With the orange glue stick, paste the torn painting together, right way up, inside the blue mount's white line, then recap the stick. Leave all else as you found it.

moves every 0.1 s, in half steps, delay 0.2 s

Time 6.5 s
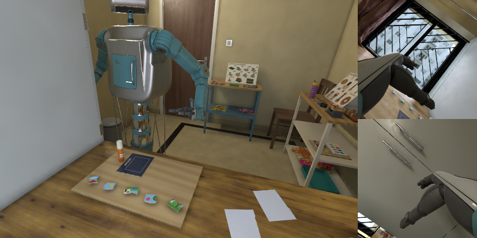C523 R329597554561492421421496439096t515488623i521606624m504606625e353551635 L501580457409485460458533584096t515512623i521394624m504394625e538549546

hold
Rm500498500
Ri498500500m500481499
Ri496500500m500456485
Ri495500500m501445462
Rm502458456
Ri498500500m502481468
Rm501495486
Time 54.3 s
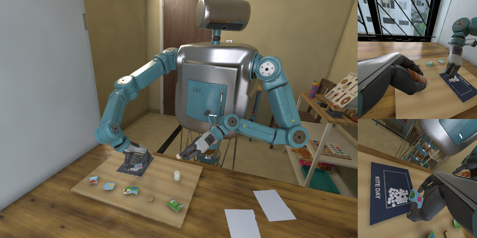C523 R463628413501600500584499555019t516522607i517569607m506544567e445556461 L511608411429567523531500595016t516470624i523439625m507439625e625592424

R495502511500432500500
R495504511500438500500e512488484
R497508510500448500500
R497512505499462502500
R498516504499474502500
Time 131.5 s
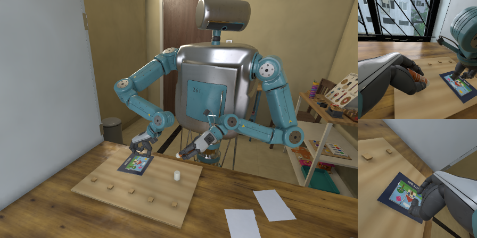C523 R464624426500600500407500536009t518530606i518564608m506543574e441560469 L511608412429567523531500595016t516470624i525440625m506439625e624594429

R500474500e491472491
R498466499e489464490
R500468500e489468490
R500480500e495480493
hold
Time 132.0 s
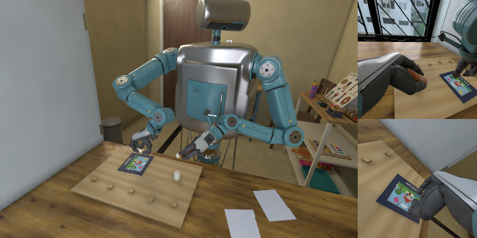C523 R464620426500600500407500536009t518530606i518564608m506543574e440556467 L511608412429567523531500595016t516470624i525440625m506439625e624593429

hold
hold
hold
R505500498501498498500
R513502497501494494500
R522504495502488487500e502514505
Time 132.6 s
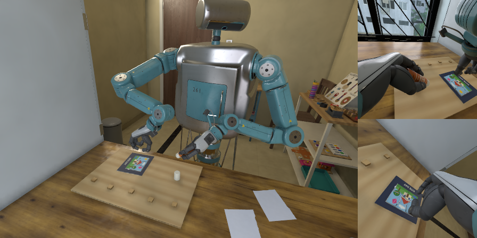C523 R464617426500600501407500536009t518530606i518564608m506543574e439553466 L511608412429567523531500595016t516470624i525440625m506439625e624594429

R534506494503480481500e505522509
R546508492504472478500e508528511
R554506489502466472500e510532512
R562504488502460468500e512540517
R564500487500454464500e514544522
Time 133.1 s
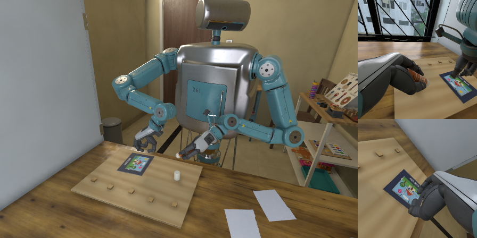C523 R473619425515599505403513520009t518530606i518564608m506543574e441559468 L511608412429567523531500595016t516470624i525440625m506439625e624594429

R567494486495450464500e516546526
R563488484493448465500e517548529
R555484483487444467500e520552532
R545478482481442471500e522554537
R532476485477444475500e525552544
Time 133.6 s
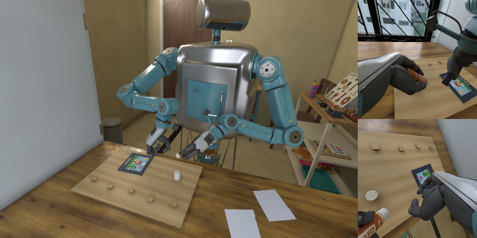C523 R489617422538591514410540483009t518530606i518564608m506543574e444568473 L511608412429567523531500595016t516470624i525440625m506439625e624593429

R519474485474446481500e528550547 Li497512496
R502476487470448488500e529548550
R485478490469452496500e530546553
R468482493469456505500e529542554
R456486499468462511500e531538555
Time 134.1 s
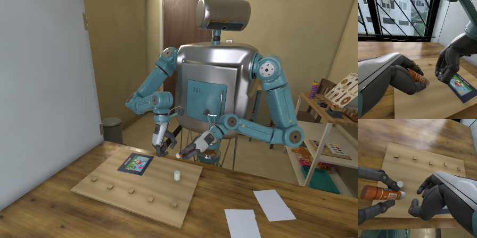C523 R497611418548586518440547435009t518530606i518564608m506543574e450582484 L511608412429567523531500595016t516470624i524440625m506439625e624594429

R446492505471466517500e530534557
R437498511474470521500e530530557
R432500516479474525500e529524554
R431504522484478528500e527520549
R434504526488482530500e524516545
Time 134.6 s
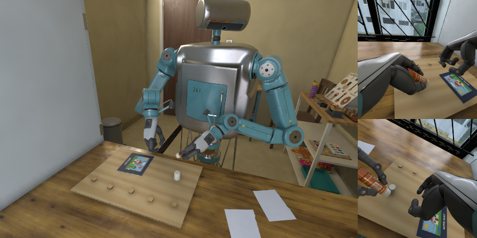C523 R484608417534594508464521409009t518530606i518564608m506543574e458591499 L511608412429567523531500595016t516470624i524440626m506439625e624594429

R438506527490486529500e522514542
R443504525494488526500e518510536
R452504525497492521500e515506529
R463504520498494517500e512504521
R475504514500496513500e508502515
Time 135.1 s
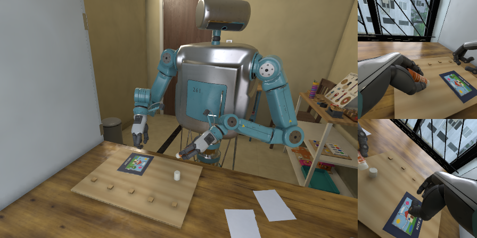C523 R466609424510600501476503403009t518530606i518564608m506543574e464595510 L511608412429567523531500595016t516470624i524440626m506439625e624594429

R488502507e505502507
hold
hold
hold
Rt500500501i500500501
